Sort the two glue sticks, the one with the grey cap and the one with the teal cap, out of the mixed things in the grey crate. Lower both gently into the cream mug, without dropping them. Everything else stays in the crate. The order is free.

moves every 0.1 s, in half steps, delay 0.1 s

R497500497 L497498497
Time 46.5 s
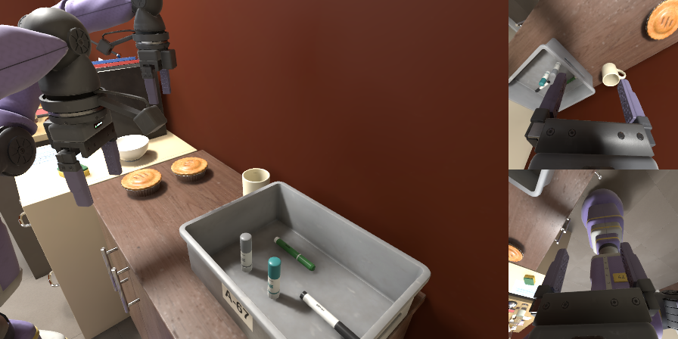C530 R446557338500600500490500401068e421521288 L448548414500600500510500599068e393516413

R497504499e509518503 L497504497e509512503
R497518499e521544502 L497518499e514534512
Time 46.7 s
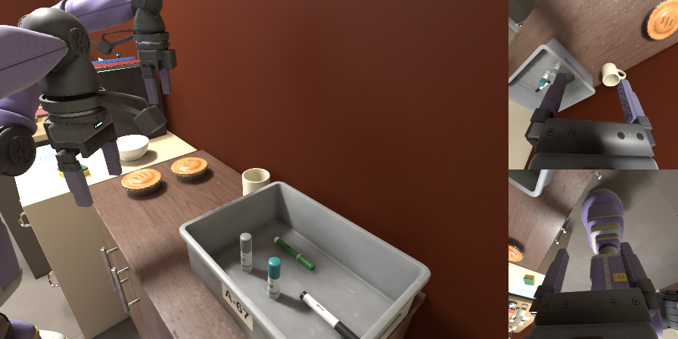C530 R446557338500600500490500401068e421521288 L448548414500600500510500599068e393516413

R499534498e530566501 L499534498e516554516
R499548498e530576501 L499546498e516562516
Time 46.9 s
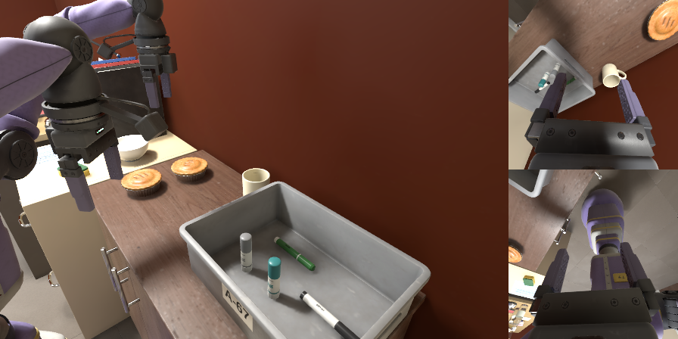C530 R446560338500600500490500401068e423525288 L448551414500600500510500599068e394519415

R497554497e527578500 L497554499e513564515
R497550497500500500500e523572501 L495550497e512560511
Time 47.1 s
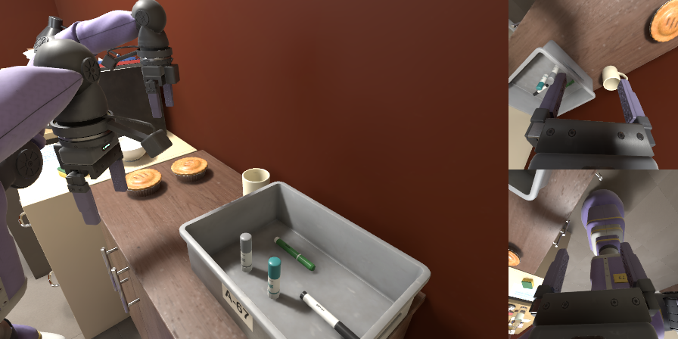C530 R446566338500600500490500401068e426533288 L448557414500600500510500599068e395526417

R497542497e520564504 L495542497e513554506
R495538497e519562507 L495538497e512550505
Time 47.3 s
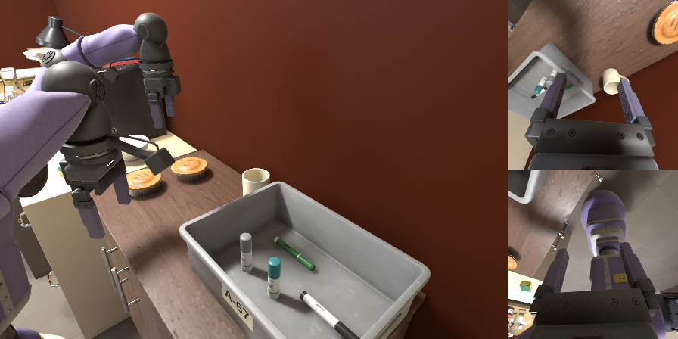C530 R446572338499600500490500401068e429541287 L448563414500600500510500599068e395533418

R495532497e516556510 L495530497e513546502
R496518499e512544511 L495516497e512534498
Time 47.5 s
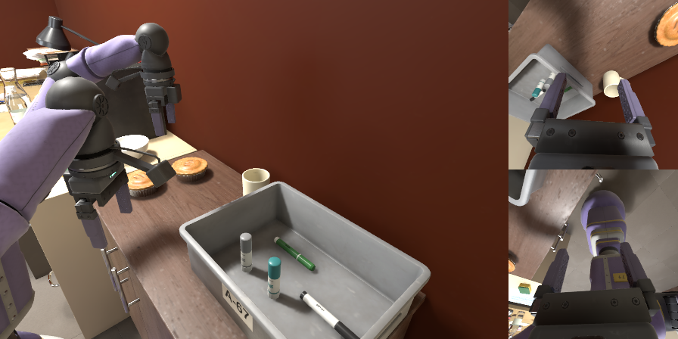C530 R446576338499600500490500401068e430548288 L448567414500600500510500599068e395539419

R496504499e507522510 L495504497
hold
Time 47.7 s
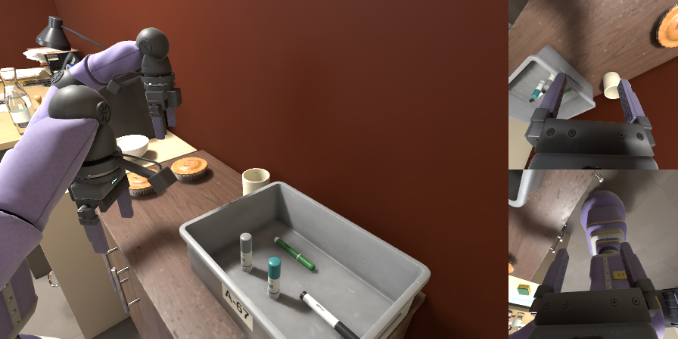C530 R446577338499600500490500401068e432553289 L448568414500600500510500599068e396543419

hold
L497500499
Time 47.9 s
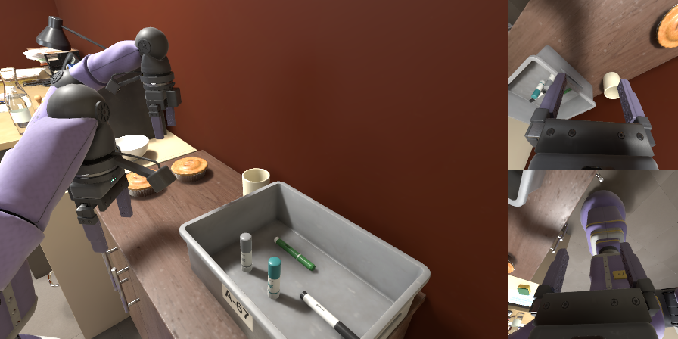C530 R446577338500600500490500401068e432553289 L447568414500600500510500599068e396544419

hold
L504502492501508497500
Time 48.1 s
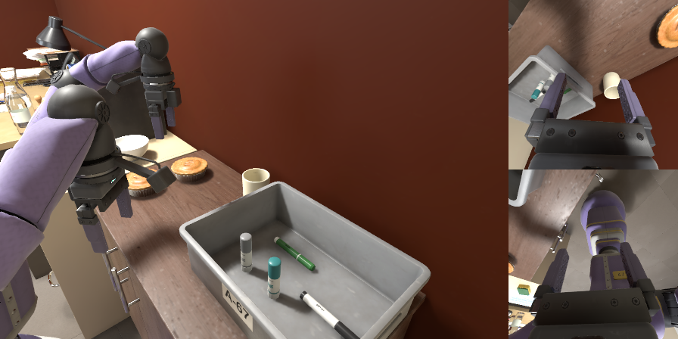C530 R446577338500600500490500401068e432553289 L448568414500600500510500599068e396543419

L514504483500522494500e508492491
L526508471501542489500e513492489
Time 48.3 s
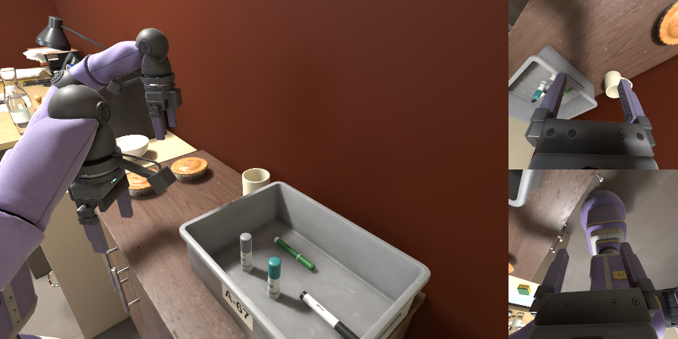C530 R446577338499600500490500401068e432553289 L449569413501600500515500599068e396543419

L541514458505564484500e521500493
L549518451508580479500e526504496
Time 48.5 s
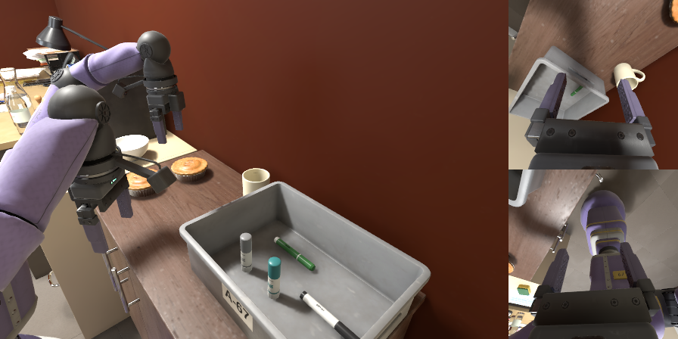C530 R446577338499600500490500401068e432553289 L452570410506600500533498594068e397542418

L551520450512586477500
L550520453516588476500
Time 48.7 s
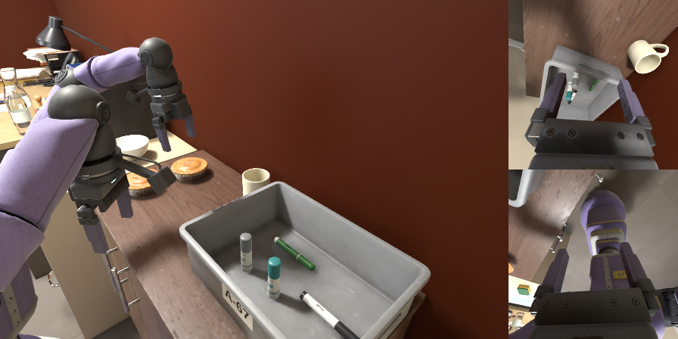C530 R446577338499600500490500401068e432553289 L458572404514599501560491579068e399543418

L548522453517590476500
L546524454524590476495
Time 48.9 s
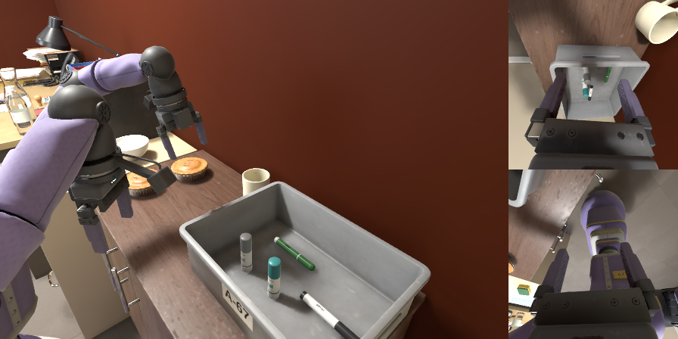C530 R446577338499600500490500401068e432553289 L464574399523597501582480554068e402543418

L545524456528588474500
L545524456532586475491
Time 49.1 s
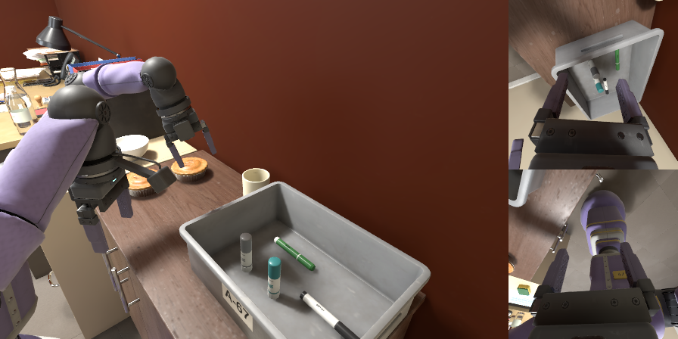C530 R446577338499600500490500401068e432553289 L470577395532595501593469522063e404544417

L543526457536584476500
L543528457541582477491
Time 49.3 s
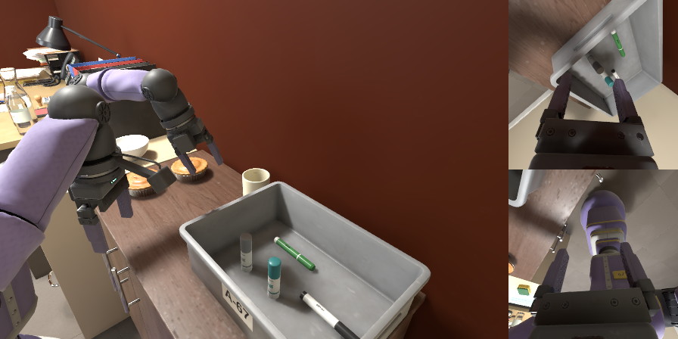C530 R446577338499600500490500401068e432553289 L475580390540592502591460487054e406545417

L544530459545580477500
L542532459547578477500
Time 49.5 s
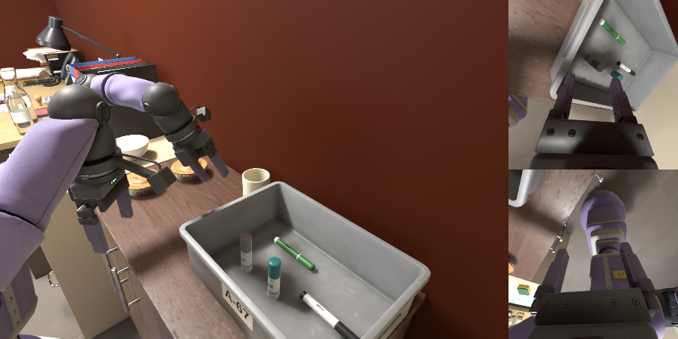C530 R446577338499600500490500401068e432553289 L478583387546589502583458462045e409546416

L542536459552576477500
L540538460554572479500
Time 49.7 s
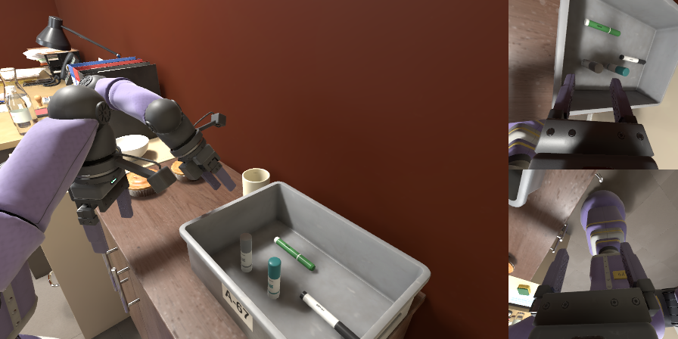C530 R446577338499600500490500401068e432553289 L485588381556583503558463427045e412546414

L538540461555566481500
L533540464547556483500
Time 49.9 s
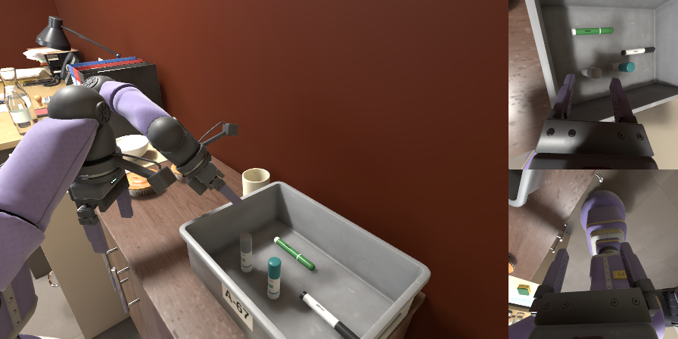C530 R446577338499600500490500401068e432553289 L488591378561579504540473412045e416545412

L526536471538544486500
L517526480526528490500e531518486
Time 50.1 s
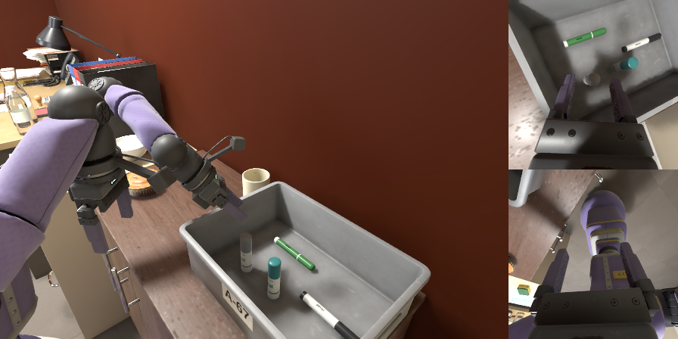C530 R446577338499600500490500401068e432553289 L492596374567574504518489402045e420545408

L510518486e525524494
L504512492e518518496
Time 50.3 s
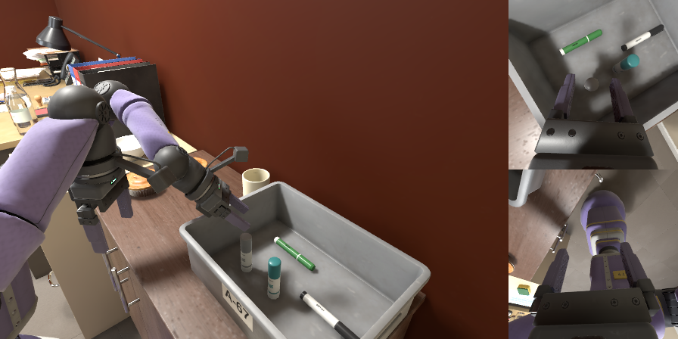C530 R446577338499600500490500401068e432553289 L495599372570571504506500400045e422547407

L501504497500500500500
L497498499
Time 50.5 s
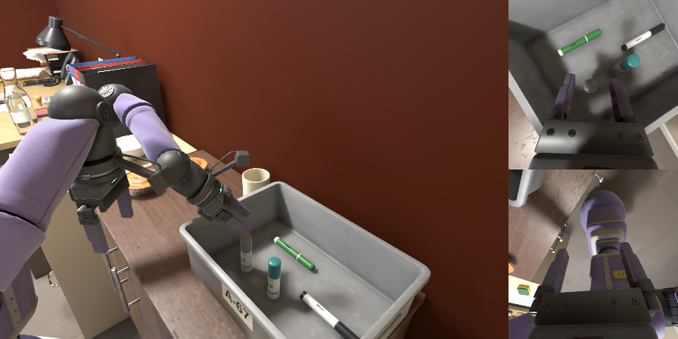C530 R446577338499600500490500401068e432553289 L496601371571571504506500400045e424548407

hold
L497498499
hold
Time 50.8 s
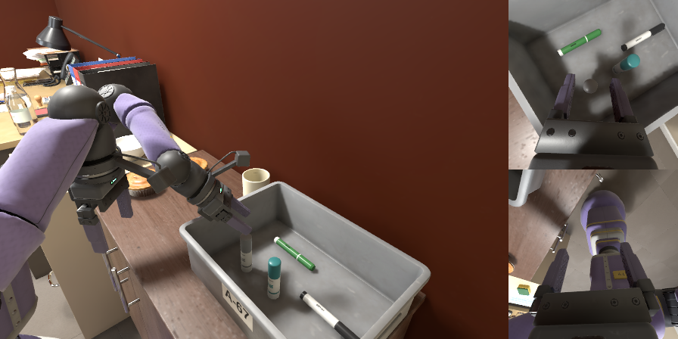C530 R446577338499600500490500401068e432553289 L496601371571571504506500400045e424549407

hold
L495496497
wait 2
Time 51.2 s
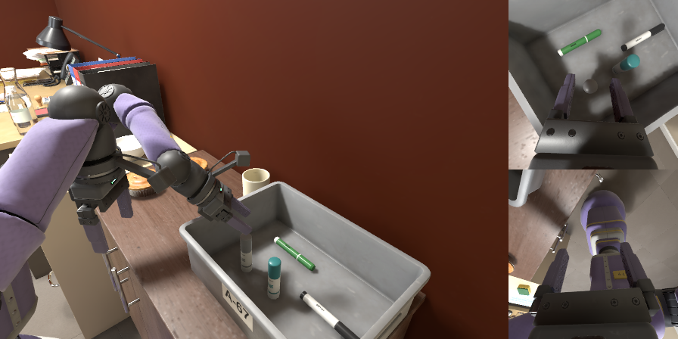C530 R446577338499600500490500401068e432553289 L496601371570571504506500400045e424548407

hold
L497514499
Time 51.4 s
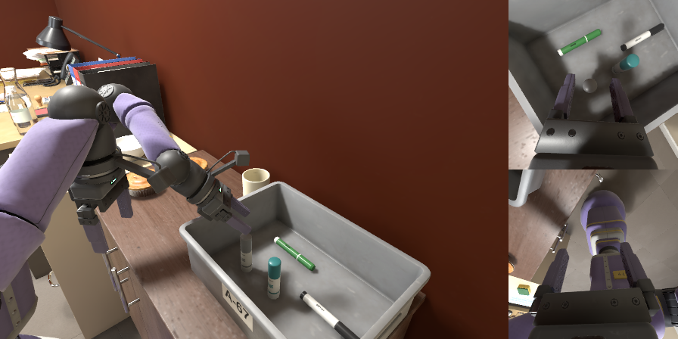C530 R446577338499600500490500401068e432553289 L495600371571571504506500400045e424548407

L496528501500500500493
L496538499
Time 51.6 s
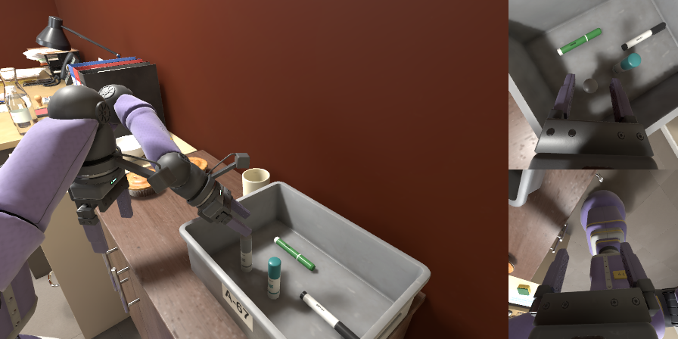C530 R446577338499600500490500401068e432553289 L495602371571571504506500400045e424549407

L496540499500500500488
L497534499
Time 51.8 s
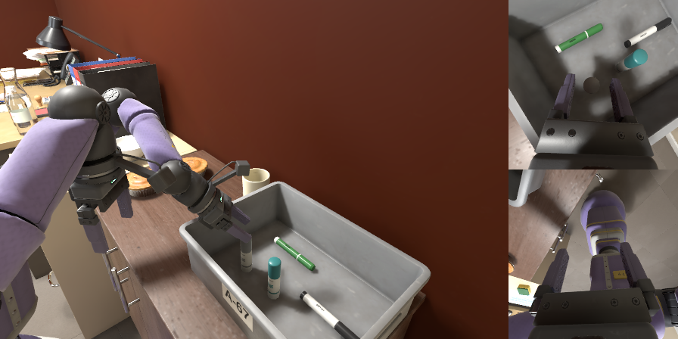C530 R446577338499600500490500401068e432553289 L495607371570571504506500400038e425550407

L497524499
hold
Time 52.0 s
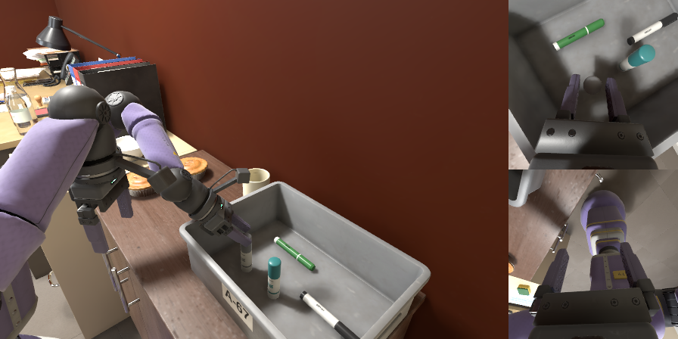C530 R446577338499600500490500401068e432553289 L495611371570571504506500400033e427552407

hold
hold
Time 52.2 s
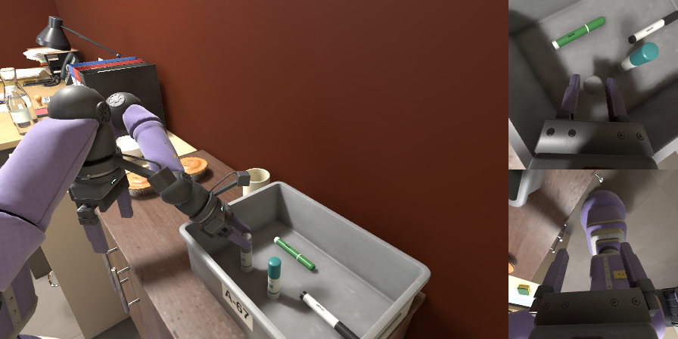C530 R446577338499600500490500401068e432553289 L495612371570571504506500400033e427553407

L497498499500500500487
hold
hold
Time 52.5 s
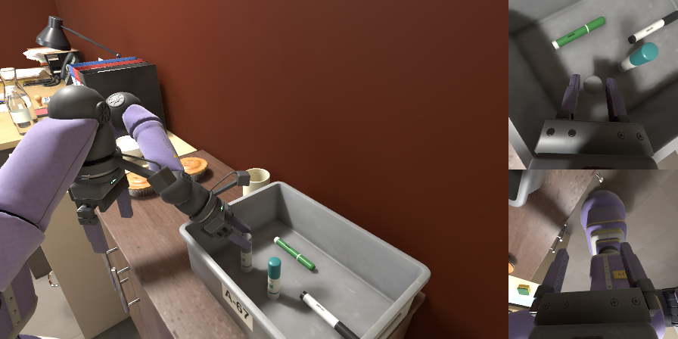C530 R446577338499600500490500401068e432553289 L495612371570571504506500400033e427553407

hold
L496498499501500497494
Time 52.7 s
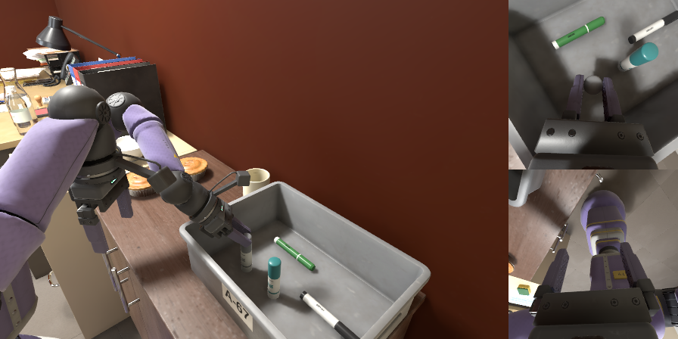C530 R446577338499600500490500401068e432553289 L495612371570571504506500400024e427553407

hold
L497498499500500500500
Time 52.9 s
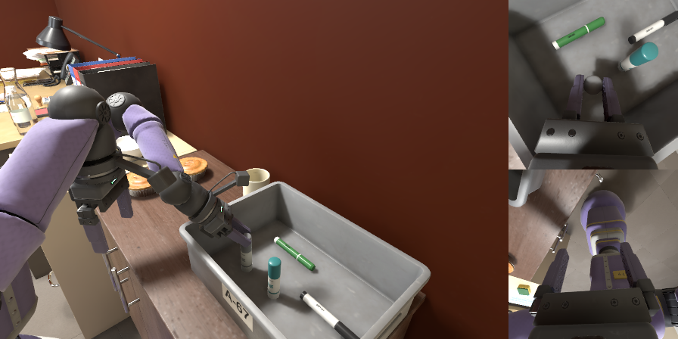C530 R446577338499600500490500401068e432553289 L495612371571570504506500400023e427553407

hold
hold
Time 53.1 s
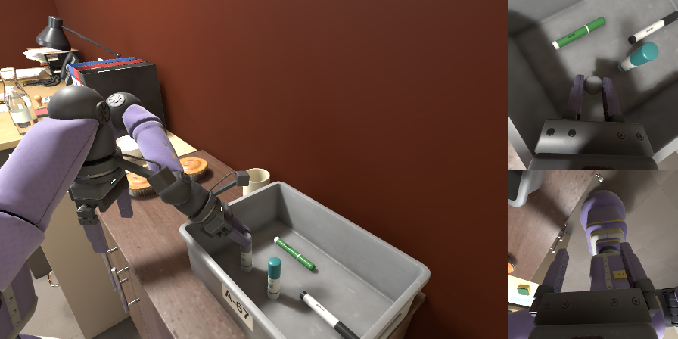C530 R446577338499600500490500401068e432553289 L495612371571570504506500400023e427553407

hold
L497482499
L496462501
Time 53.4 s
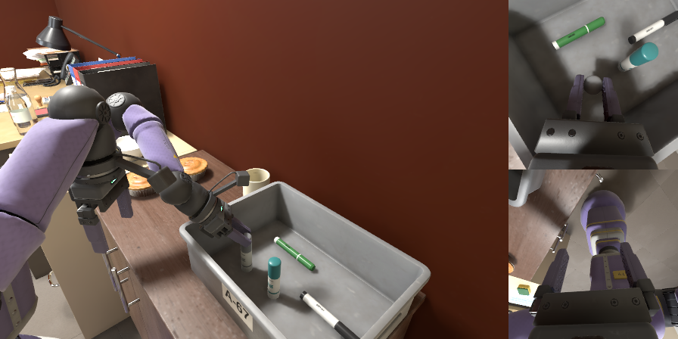C530 R446577338499600500490500401068e432553289 L495612371571571504506500400023e427553407

L498436507500496500500
L498418513500494500500e478476503
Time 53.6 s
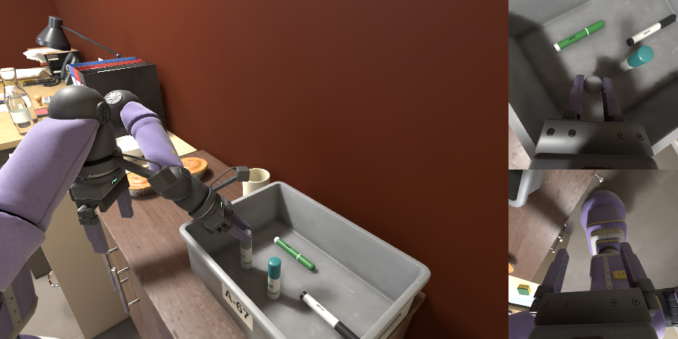C530 R446577338499600500490500401068e432553289 L495609371571571504506500400023e426551407

L498410528500490500500
L500410546500484500500
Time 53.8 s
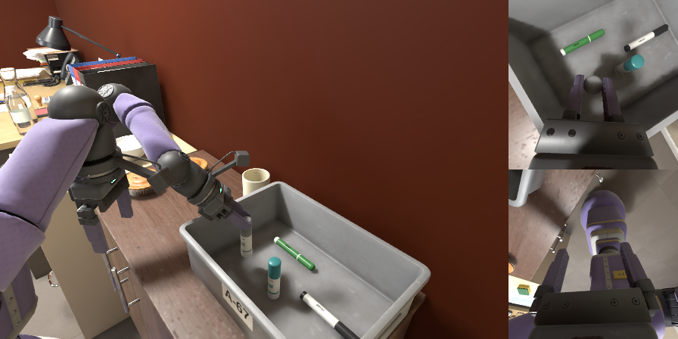C530 R446577338499600500490500401068e432553289 L495601373571571505507500400023e423548408

L501418563502480499500
L500432580502480499500
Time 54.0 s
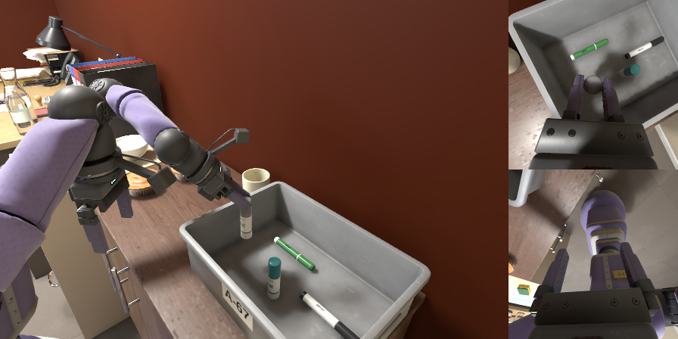C530 R446577338499600500490500401068e432553289 L496589378570571509513500401023e419545409

L502452592502478499500
L503468602502478499500
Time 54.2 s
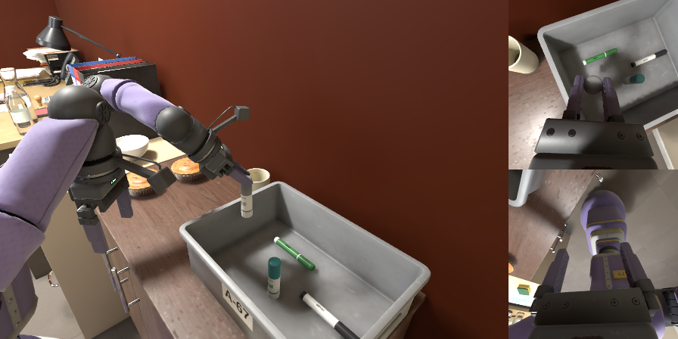C530 R446577338499600500490500401068e432553289 L496582387569571514520500402023e416545411

L502482606502478499500
L500496607502478499500
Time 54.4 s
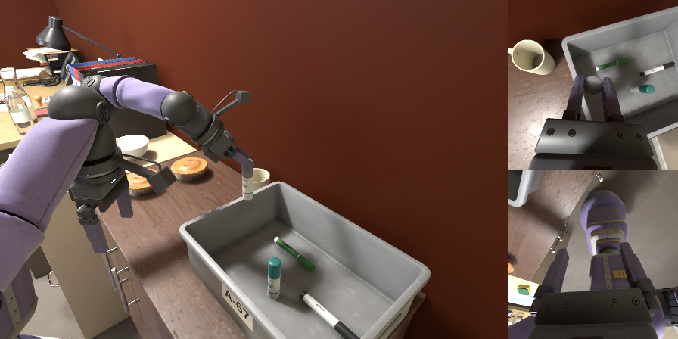C530 R446577338499600500490500401068e432553289 L497578398568571520528500404023e413546413

L501504601501478497500
L500510592502480499500
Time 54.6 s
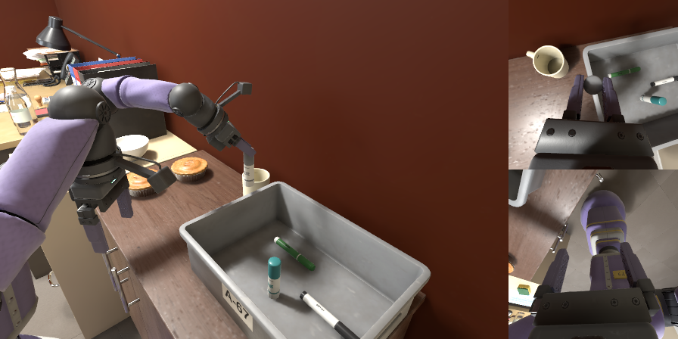C530 R446577338499600500490500401068e432553289 L497577410566571525536500407023e412548416

L501512582502484499500
L499512570502486499500
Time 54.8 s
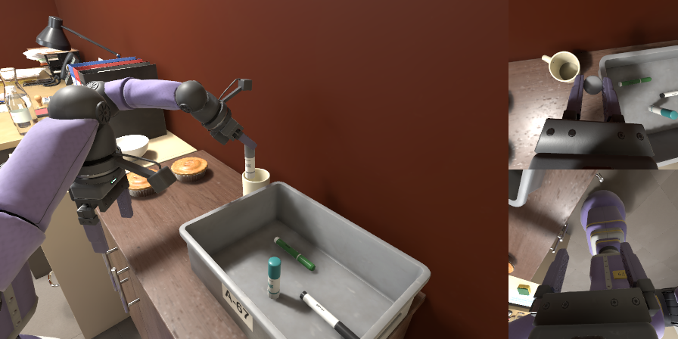C530 R446577338499600500490500401068e432553289 L497578420564571530542500409023e411550418

L499512555502490499500
L497510543502492499500
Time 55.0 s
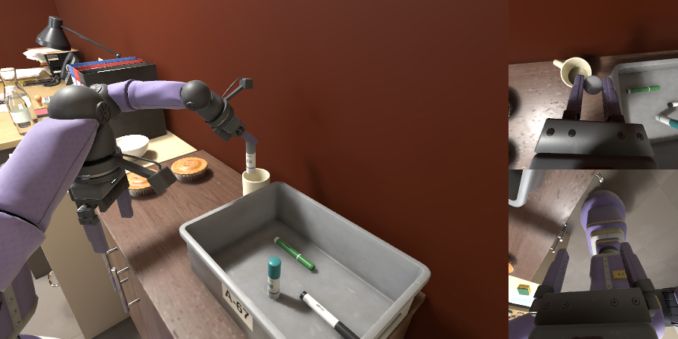C530 R446577338499600500490500401068e432553289 L498580428563571533547499412023e412552419

L497508530
L497504518
